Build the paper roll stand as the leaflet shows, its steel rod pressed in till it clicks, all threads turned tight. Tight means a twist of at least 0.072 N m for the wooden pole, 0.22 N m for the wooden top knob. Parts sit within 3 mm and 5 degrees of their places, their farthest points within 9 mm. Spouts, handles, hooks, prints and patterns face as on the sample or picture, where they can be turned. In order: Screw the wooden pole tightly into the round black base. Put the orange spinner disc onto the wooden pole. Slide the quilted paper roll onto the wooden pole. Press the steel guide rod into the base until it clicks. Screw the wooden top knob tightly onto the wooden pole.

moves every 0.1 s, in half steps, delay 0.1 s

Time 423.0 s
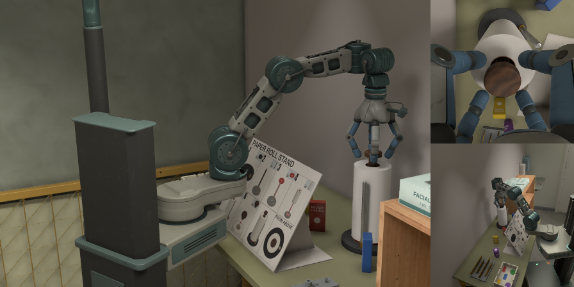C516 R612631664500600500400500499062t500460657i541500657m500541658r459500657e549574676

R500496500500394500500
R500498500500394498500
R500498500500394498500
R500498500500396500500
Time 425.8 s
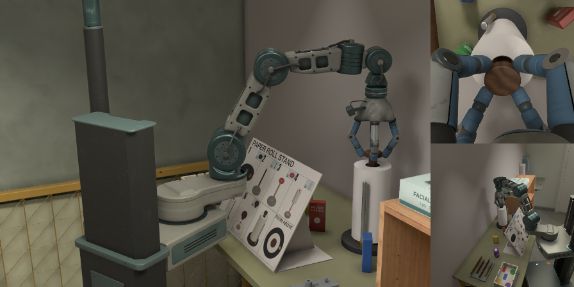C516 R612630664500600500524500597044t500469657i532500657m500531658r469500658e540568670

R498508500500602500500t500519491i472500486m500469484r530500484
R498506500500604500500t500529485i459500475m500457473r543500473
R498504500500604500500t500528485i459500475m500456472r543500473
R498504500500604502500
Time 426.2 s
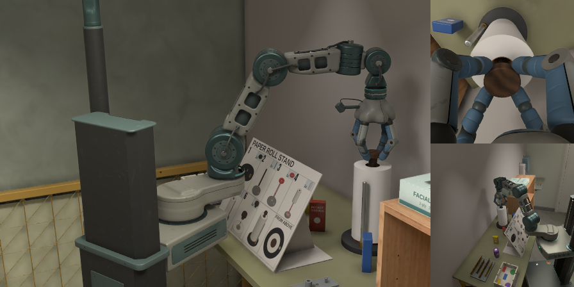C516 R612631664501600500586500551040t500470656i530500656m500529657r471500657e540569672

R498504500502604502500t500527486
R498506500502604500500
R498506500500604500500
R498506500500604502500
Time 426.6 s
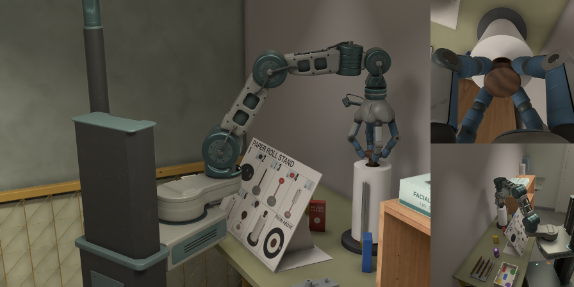C516 R612631664501600500597499477040t500471656i530500656m500529657r471500657e540570674

R498506502502602502500
R498506502502602502500
R500506502502604502500
R500506500502604502500
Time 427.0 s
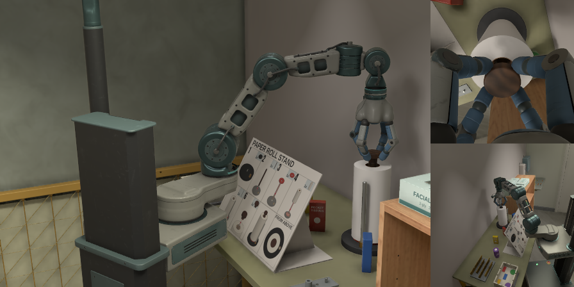C516 R612631664500600500554500416040t500471656i530500656m500529657r471500657e541574676

R500506500500604500500
R500506502500604500500
R500506500500602500500
R500504502502602500500
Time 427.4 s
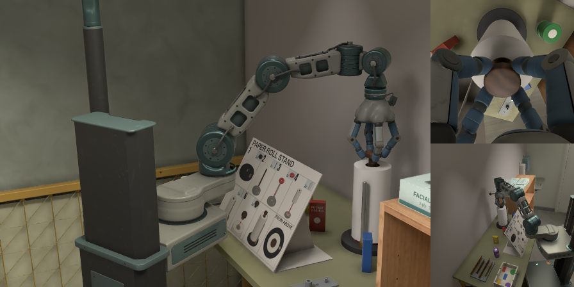C516 R612631664500600500489500401040t500470656i530500656m500529657r471500656e542575678

R500504502502604500500
R500504502500604500500
R500504500500604500500
R502504500502604500500
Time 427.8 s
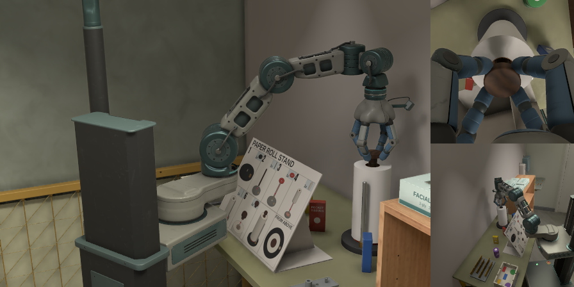C516 R612631664500600500418500442040t500470656i530500656m500529657r471500656e546575678

R504504500500606500500
R506504501500596500500
R506506503500580500500
R502504500500574500500
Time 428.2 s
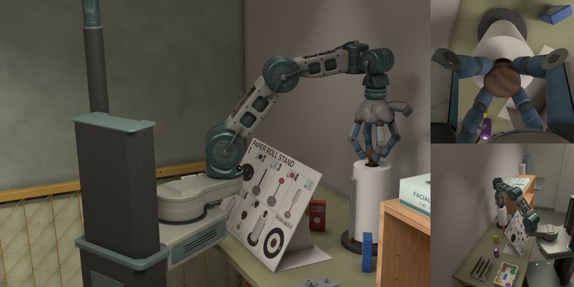C516 R612631664500600500400500509040t500470656i530500656m500529657r471500657e549575677

R498504498500560500500
R500506498500540500500
R500506500500524500500
R502504500500516500500
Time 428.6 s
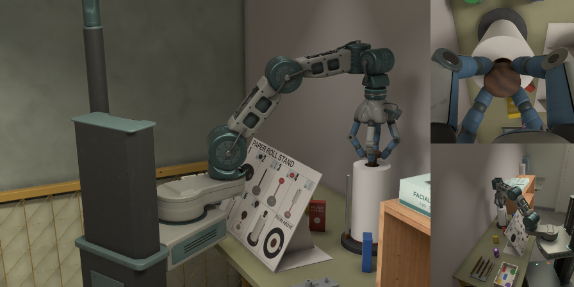C516 R612631664500600500409500542040t500470656i530500656m500529657r471500657e550575677

Rm499457472
Rm499457472
Rm499457472
Rm499457472
Rt500518492i472500486m499470484r530500485
R502502500t500504498i493500497m500492497r507500497
R502500500t500498500i502500500m500502500r498500500
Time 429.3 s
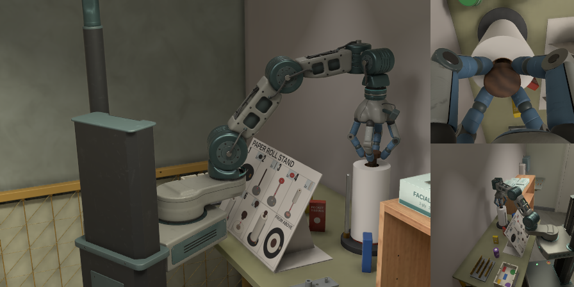C516 R612631664500600501411500546041t500470656i530500656m500530657r471500657e550575676

Rt500497500i503500500m500503500r497500500
R502494500t500494500i506500500m500508500r493500500
R502480500t500481501i518500501m500519500r481500500
R500466498t500485501r483500500
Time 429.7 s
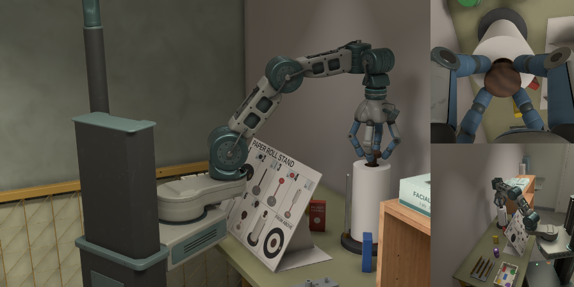C516 R612631664500600500412500547049t500466656i534500656m500534657r467500657e550574676

R494462499500492498500i511500500m500511500r489500500
R488464499500484498500i504500500m500503500e462468446
R482470502500470500500e458474448
R478474498502456500500e460478464
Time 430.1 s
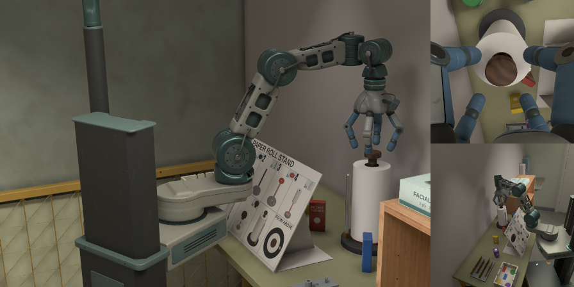C516 R611624665501600499409501542079t500452657i549500657m500550657r451500657e543567667

R476474502502450500500t500499500e462484482
R476476504502450500500e464488504
R484482502500462500500e475498535
R490486503500474500500e487506554
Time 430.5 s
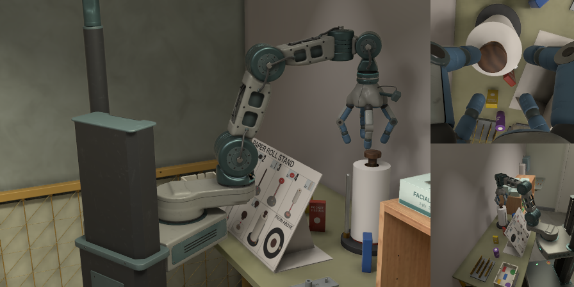C516 R605619664501600500400501505080t500451657i549500657m500549657r451500657e533564665

R488492503498482500500e491508545
R488496497498484500500e490504523
R489496493500486500500e491500507
R492496499500486500500
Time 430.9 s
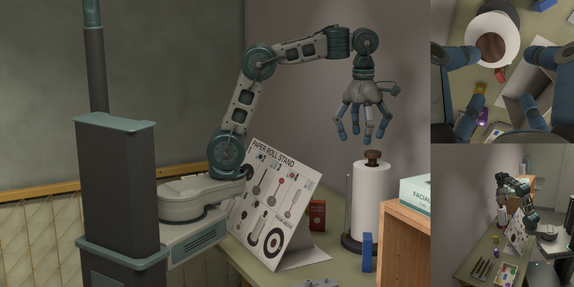C516 R603617665501600500400501491080t500451657i549500657m500549657r451500657e531564672

R492494501500484500500
R484490500500470500500
R476484500500456500500
R472482503500450500500
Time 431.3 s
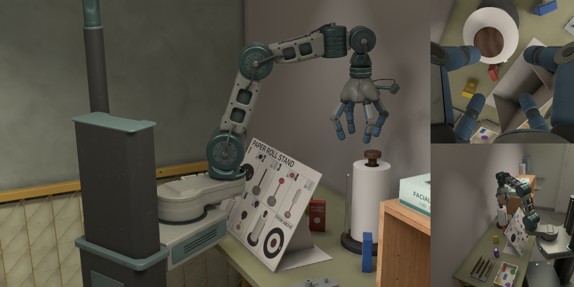C516 R600615665501600500404501473080t500451657i549500657m500549657r451500657e528563671

R474482503500452500500
R480486500500462500500
R486492499500474500500
R492496499500486502500
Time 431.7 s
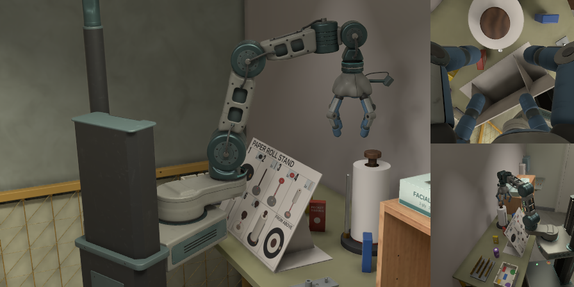C516 R595612665501600500417501444080t500451657i549500657m500549657r451500657e524562671

hold
hold
hold
hold
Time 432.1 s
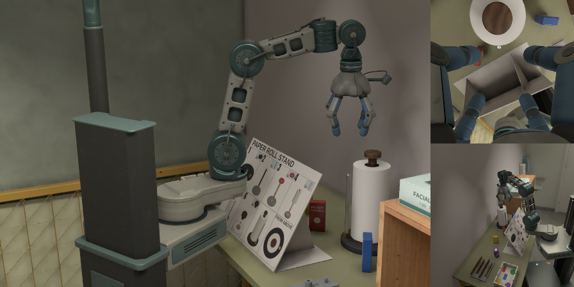C516 R594612665500600500419500441080t500451657i549500657m500549657r451500657e524562671

hold
hold
hold
hold
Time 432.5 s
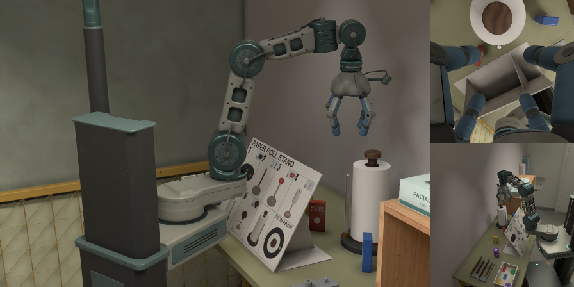C516 R594612665500600500419500441080t500451657i549500657m500549657r451500657e524562671

hold
hold
hold
hold
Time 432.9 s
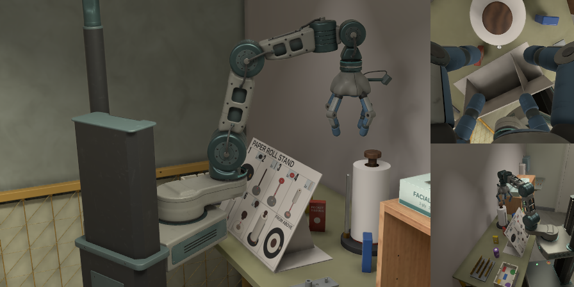C516 R594612665500600500419500441080t500451657i549500657m500549657r451500657e524562671

done
